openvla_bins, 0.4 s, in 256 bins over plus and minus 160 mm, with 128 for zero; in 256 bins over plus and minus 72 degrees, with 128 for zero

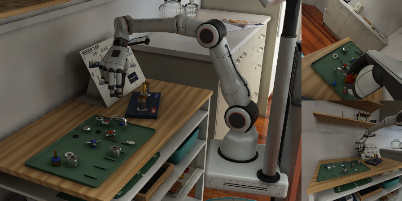R -140 -41 1837, -3 92 40, -26 37 -89, 27, tips 22 41 177, 34 89 178, 9 89 178, -15 61 79, -31 59 72. Base. Camera 857, 1 -92 -40

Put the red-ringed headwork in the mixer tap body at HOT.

179 105 178 128 121 125 22 128 128 128 128 128 128 128 128 128 128 128 128 128 128 128 128 128 128
